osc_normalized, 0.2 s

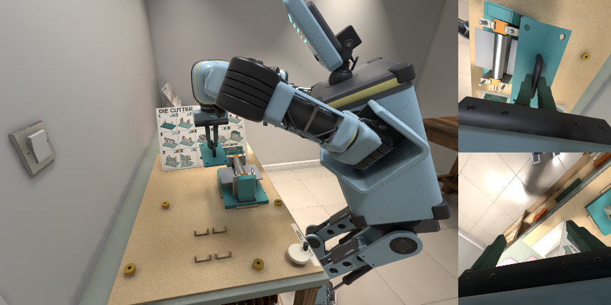R 383 -202 1041, 0 0 -100, 0 100 0, 110. L 500 191 1060, 1 0 -100, 84 55 1, 12. Base. Camera 188 816 1359, 33 -84 -43, -93 -36 -3

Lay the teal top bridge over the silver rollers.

[0.000, 0.000, 0.000, 0.000, 0.000, 0.000, -1.00, -0.280, -0.128, -0.022, -0.010, 0.002, -0.057, 0.99, 0.000, 0.000, 0.000]
